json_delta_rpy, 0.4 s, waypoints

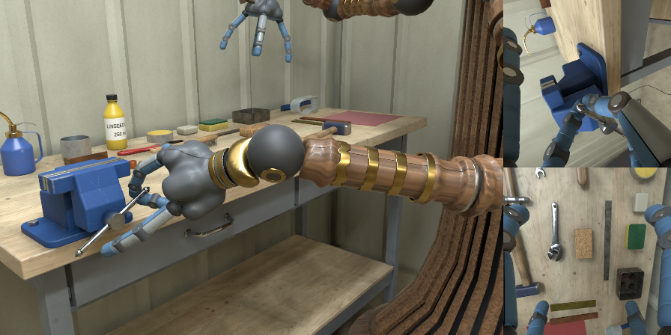R 548 -371 286, 22 4 -98, 0 -100 -4, 195, tips 0 -110 179, 109 0 179, 0 109 179, -109 0 179. L 795 423 71, 80 -48 -37, -53 -26 -81, 0, tips 0 4 176, 124 0 174, 2 -8 178, -116 0 177. Camera 626 1183 334, -3 -96 -28, -100 4 -3

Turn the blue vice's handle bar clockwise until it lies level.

{"right": {"position": {"x": -0.4, "y": 0.1, "z": 0.2}, "rotation": {"roll": -0.1, "pitch": -0.1, "yaw": 0.0}}, "left": {"position": {"x": -5.2, "y": 0.1, "z": -23.1}, "rotation": {"roll": 6.5, "pitch": -8.0, "yaw": -2.0}, "thumb": {"thumb_x": 1.0, "thumb_y": -4.0, "thumb_z": -3.0}, "index": {"index_x": 5.1, "index_y": 0.0, "index_z": -3.9}, "middle": {"middle_x": -4.4, "middle_y": 17.6, "middle_z": -11.0}, "ring": {"ring_x": -0.5, "ring_y": 0.0, "ring_z": -0.5}}}
